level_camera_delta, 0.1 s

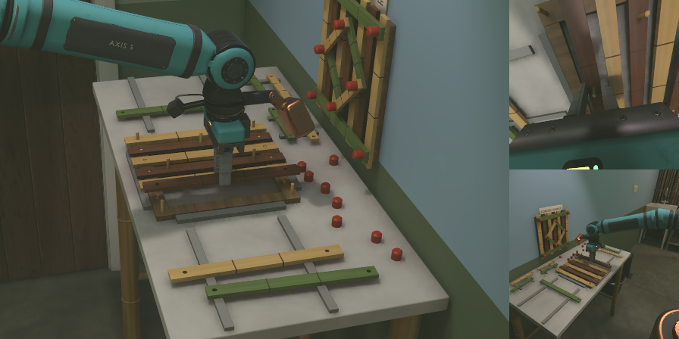R -27 805 1310, 0 100 0, -28 0 96, 25. Camera 853, 2 52 85, 100 -4 0

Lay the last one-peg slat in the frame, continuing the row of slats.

R500514499500500500475
